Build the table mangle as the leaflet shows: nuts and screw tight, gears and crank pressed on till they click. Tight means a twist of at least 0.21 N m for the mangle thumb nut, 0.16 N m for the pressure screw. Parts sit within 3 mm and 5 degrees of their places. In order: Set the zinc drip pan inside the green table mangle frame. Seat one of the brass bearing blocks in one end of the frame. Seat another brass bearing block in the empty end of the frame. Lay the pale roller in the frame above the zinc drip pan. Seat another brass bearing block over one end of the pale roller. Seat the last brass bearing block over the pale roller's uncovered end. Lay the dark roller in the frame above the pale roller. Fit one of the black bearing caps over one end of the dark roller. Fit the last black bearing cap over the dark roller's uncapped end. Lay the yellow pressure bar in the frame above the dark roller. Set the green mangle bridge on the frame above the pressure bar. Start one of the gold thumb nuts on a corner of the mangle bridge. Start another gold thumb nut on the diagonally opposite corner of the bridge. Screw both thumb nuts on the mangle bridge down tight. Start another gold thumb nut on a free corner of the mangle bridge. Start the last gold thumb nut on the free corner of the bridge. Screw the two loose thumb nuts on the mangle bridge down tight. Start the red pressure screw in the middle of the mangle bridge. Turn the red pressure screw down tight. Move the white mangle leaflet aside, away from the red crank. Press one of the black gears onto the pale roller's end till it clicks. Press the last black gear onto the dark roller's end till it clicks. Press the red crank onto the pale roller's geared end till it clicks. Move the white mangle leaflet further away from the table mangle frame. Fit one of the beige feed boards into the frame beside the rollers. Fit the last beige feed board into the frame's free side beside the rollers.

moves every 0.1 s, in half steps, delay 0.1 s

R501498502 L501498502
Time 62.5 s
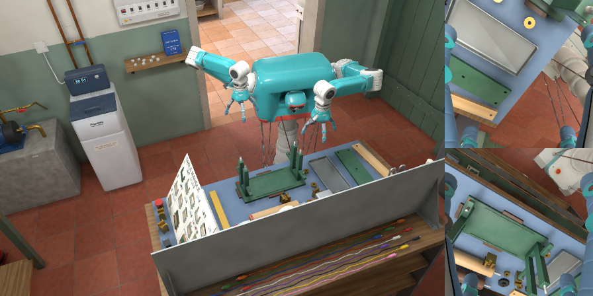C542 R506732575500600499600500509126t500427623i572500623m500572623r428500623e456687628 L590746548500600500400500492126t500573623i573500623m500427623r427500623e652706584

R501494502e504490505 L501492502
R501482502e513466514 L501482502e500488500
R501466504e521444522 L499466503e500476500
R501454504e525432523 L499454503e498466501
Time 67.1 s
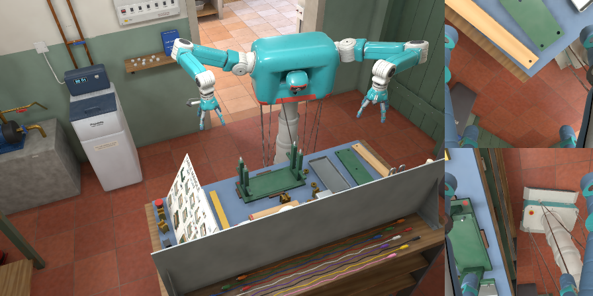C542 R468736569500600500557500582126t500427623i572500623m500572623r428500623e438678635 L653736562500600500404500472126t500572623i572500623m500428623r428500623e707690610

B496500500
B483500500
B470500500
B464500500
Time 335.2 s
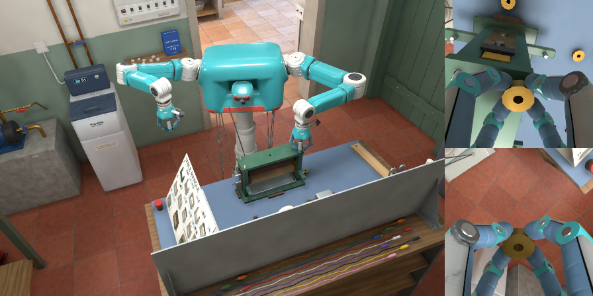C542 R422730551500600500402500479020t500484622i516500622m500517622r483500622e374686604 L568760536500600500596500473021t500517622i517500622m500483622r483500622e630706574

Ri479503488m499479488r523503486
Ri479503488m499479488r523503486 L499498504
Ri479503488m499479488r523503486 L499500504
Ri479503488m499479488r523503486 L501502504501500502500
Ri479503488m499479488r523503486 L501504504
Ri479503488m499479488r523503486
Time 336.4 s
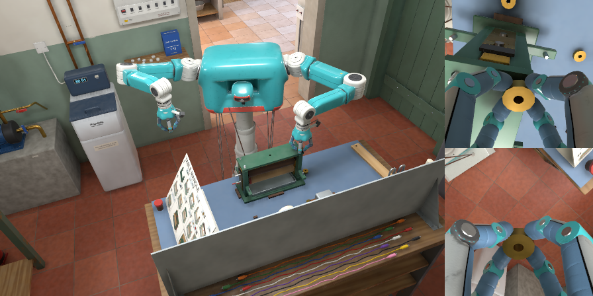C542 R422731551500600500403500478020t500484622i516500622m500517622r483500622e375686603 L568761535500600500596500473021t500517622i517500622m500483622r483500622e630707575

R579520479500448500500i479503488m499479488r523503486 Li479501488m501521488r521501488
R594524473500438500500i479503488m499479488r523503486 Li479501488m501521488r521501488
R605528472499432498500i479503488m499479488r523503486 Li479501488m501521488r521501488
R606530471499430498500i479503488m499479488r523503486 Li479501488m501521488r521501488
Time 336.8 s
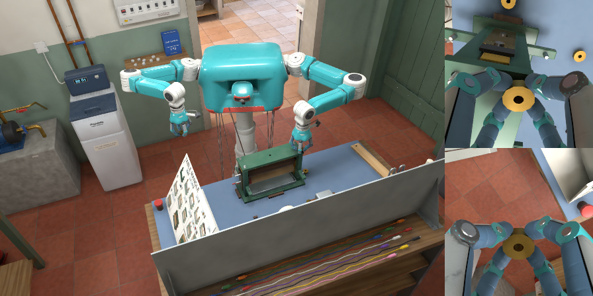C542 R438735546500600500417500445020t500484622i516500622m500517622r483500622e383690590 L568761535500600500596500473021t500517622i517500622m500483622r483500622e630707575

R607530473500430500500i479503488m499479488r523503486e577516431 Li479501488m501521488r521502488
R605528474500432500500i479503488m499479488r523503486 Li479502488m501521488r521502488
R605528472499432498500i479503488m499479488r523503486 Li479502488m501521488r521502488
R606528471499430498500i479503488m499479488r523503486 Li479502488r521502488
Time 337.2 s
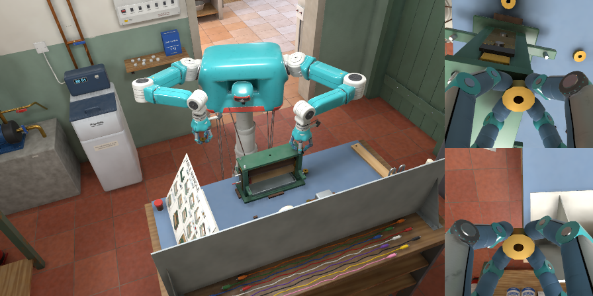C542 R461743539500600500455500411020t500484622i516500622m500517622r483500622e400694575 L568761535500600500596500473021t500517622i517500622m500483622r483500622e630707575

R607528473500430500500i479503488m499479488r523503486 Li479502488r521502488
R605528474500432500500i479503488m499479488r523503486 Li479502488r521502488
R599528474499434498500i479503488m499479488r523503486 Li479502488r521502488
R588524478499440498500i479503488m499479488r523503486 Li479502488r521502488
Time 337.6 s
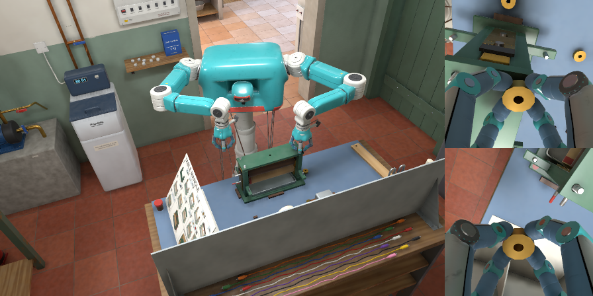C542 R484749532500600501505501400020t500484622i516500622m500517622r483500622e421699565 L568761535500600500596500473021t500517622i517500622m500483622r483500622e630707575

R569516484500454500500i479503488m499479488r523503486 Li479502488r521502488
R547510490500468500500i479503488m499479488r523503486 Li479502488r521502488
R522504497i479503488m499479488r523503486 Li479502488r521502488
Ri479503488m499479488r523503486 Li479502488r521502488
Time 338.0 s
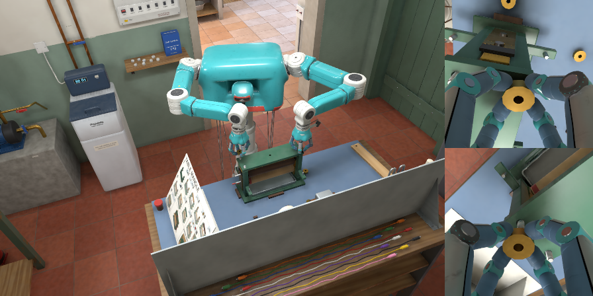C542 R499754527500600501540501408020t500484622i516500622m500517622r483500622e437702562 L568761535500600500596500473021t500517622i517500622m500483622r483500622e630707575

R497496503497500499500i479503488m499479488r523503486 Li479502488r521502488
Ri479503488m499479488r523503486 Li479502488r521502488
R499496503i479503488m499479488r523503486 Li479502488r521502488
Ri479503488m499479488r523503486 Li479502488r521502488
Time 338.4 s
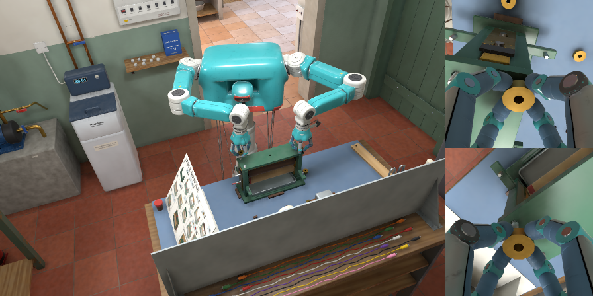C542 R500754527500600500542500409020t500484622i516500622m500517622r483500622e438702562 L568761535500600500596500473021t500517622i517500622m500483622r483500622e630707575

Ri479503488m499479488r523503486 Li479502488r521502488
Ri479503488m499479488r523503486 Li479502488r521502488
R499494504i479503488m499479488r523503486 Li479502488r521502488
Ri479503488m499479488r523503486 Li479502488r521502488
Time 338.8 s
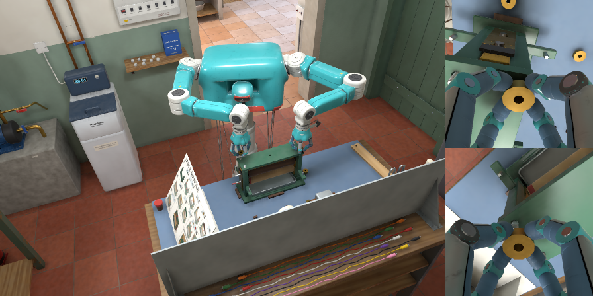C542 R500754527500600500542500409020t500484622i516500622m500517622r483500622e438702562 L568761535500600500596500473021t500517622i517500622m500483622r483500622e630707575

Ri479503488m499479488r523503486 Li479502488r521502488
Ri479503488m499479488r523503486 Li479502488r521502488
R501498502i479503488m499479488r523503486 Li479502488r521502488
R499506503i479503488m499479488r523503486 Li479502488r521502488
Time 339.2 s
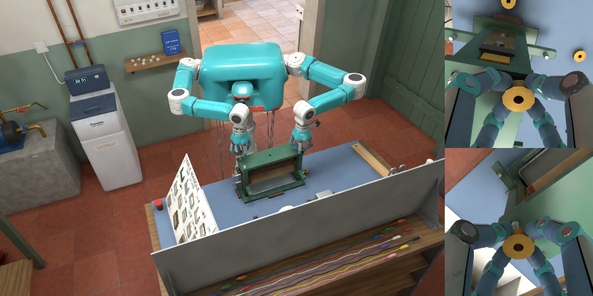C542 R500754527500600500542500409020t500484622i516500622m500517622r483500622e437702562 L568761535500600500596500473021t500517622i517500622m500483622r483500622e630707575

R494518502i479503488m499479488r523503486 Li479502488r521502488
R492516503i479503488m499479488r523503486 Lt500487493i479502488r521502488
Ri479503488m499479488r523503486 Li479502488r521502488
R501496502500500500500i479503488m499479488r523503486 Li479502488r521502488
